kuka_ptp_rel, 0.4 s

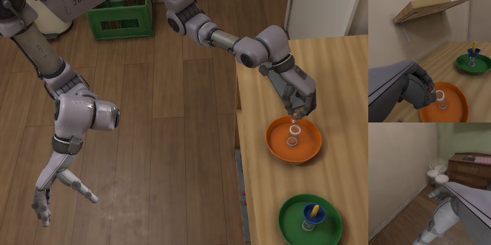R joints 2 -7 126 -48 -99 105, 411 -372 293, 62 -12 -78, -35 -93 -13, 96, tips 15 -12 123, 26 105 124, 5 106 125, -16 106 122, -40 102 103. L joints 2 4 105 2 -61 32, 525 282 146, 20 -28 -94, -91 -41 -7, 13, tips 15 -33 124, 22 -61 126, 5 -62 125, -12 -42 56, -28 -39 51. Torso joints 735. Base. Camera 892 -352 1132, -47 31 -82, 65 76 -8

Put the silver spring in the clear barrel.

R: PTP_REL {A1 0.04, A2 0.05, A3 -0.02, A4 0.04, A5 -0.03, A6 0.01}
L: PTP_REL {A1 2.01, A2 -0.52, A3 -3.85, A4 1.72, A5 1.48, A6 -3.42}
L: GRIP(0.5)
